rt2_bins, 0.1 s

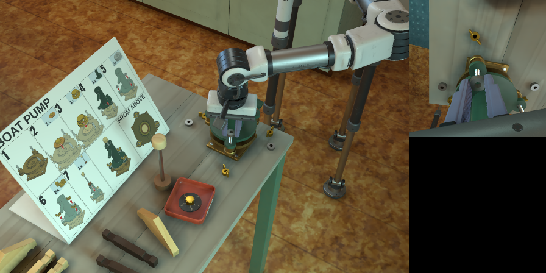R 722 -179 881, -12 -1 -99, 16 -99 -1, 19. Camera 1557 1 1787, -65 -19 -74, -29 96 0

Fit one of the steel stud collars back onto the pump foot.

0 128 128 127 128 128 128 254
